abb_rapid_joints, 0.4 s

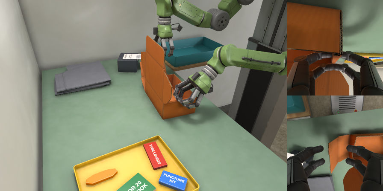R joints -2 -33 68 82 109 161 22, 403 -187 152, 0 0 -100, 2 100 0, 54, tips 19 -35 135, 18 35 135, -18 35 135, -18 -35 134. L joints -22 -32 18 111 141 65 106, 460 122 68, 73 2 -69, -7 100 -4, 5, tips 18 8 129, 18 -13 128, -18 -7 130, -18 3 130. Torso joints 767. Base. Camera 806 719 540, -26 -80 -54, -95 32 0
T_ROB_R: MoveAbsJ [-1.8,-32.9,68.4,81.8,108.7,161.0,21.6], vmax, fine, tool0;
T_ROB_R: g_MoveTo 53.8;
T_ROB_R: Set_thumb [18.6,-34.8,134.9];
T_ROB_R: Set_index [18.4,35.1,134.7];
T_ROB_R: Set_middle [-18.4,34.8,134.6];
T_ROB_R: Set_ring [-18.4,-35.2,134.2];
T_ROB_L: MoveAbsJ [-22.5,-31.9,18.2,110.9,141.0,64.9,105.5], vmax, fine, tool0;
T_ROB_L: g_MoveTo 5.3;
T_ROB_L: Set_thumb [18.1,8.2,129.3];
T_ROB_L: Set_index [18.4,-13.1,128.2];
T_ROB_L: Set_middle [-18.4,-7.1,130.0];
T_ROB_L: Set_ring [-18.4,2.9,129.8];
Set_torso [767.1];
Set_base [0.0,0.0,0.0];

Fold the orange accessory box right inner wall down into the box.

T_ROB_R: MoveAbsJ [12.5,-28.6,71.8,69.9,123.4,153.6,16.7], vmax, fine, tool0;
T_ROB_R: g_MoveTo 54.2;
T_ROB_R: Set_thumb [18.6,-35.3,134.1];
T_ROB_R: Set_index [18.4,35.0,134.8];
T_ROB_R: Set_middle [-18.4,35.2,134.7];
T_ROB_R: Set_ring [-18.4,-34.9,133.7];
T_ROB_L: MoveAbsJ [-22.5,-30.5,15.9,111.7,140.9,65.5,105.6], vmax, fine, tool0;
T_ROB_L: g_MoveTo 0.0;
T_ROB_L: Set_thumb [18.3,-2.4,122.1];
T_ROB_L: Set_index [18.4,0.7,119.9];
T_ROB_L: Set_middle [-18.4,14.8,115.9];
T_ROB_L: Set_ring [-18.4,-17.0,116.0];
